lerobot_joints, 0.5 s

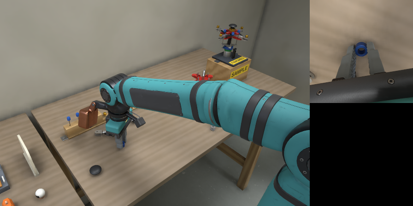R joints -6 -9 119 0 70 -24, 544 47 868, 0 0 -100, -50 87 0, 21. Camera 0 378 1499, 60 -54 -59, -66 -76 2
{"j1.pos": -5.6, "j2.pos": -9.0, "j3.pos": 118.6, "j4.pos": -0.1, "j5.pos": 70.4, "j6.pos": -24.2, "grip.pos": 19}

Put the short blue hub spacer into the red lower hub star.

{"j1.pos": -3.1, "j2.pos": -10.6, "j3.pos": 111.7, "j4.pos": -0.1, "j5.pos": 78.9, "j6.pos": -26.6, "grip.pos": 0}
